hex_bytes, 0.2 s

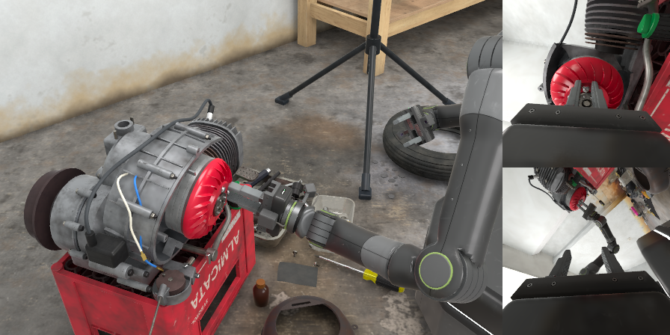R 391 802 1279, -63 -23 -74, 38 74 -56, 58. L -67 708 912, -90 -19 40, -16 98 11, 19. Camera 1117, -2 58 82, 100 4 0

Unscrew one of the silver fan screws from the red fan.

80080080080080080078580082C7FD7FD7F6CD1ECA
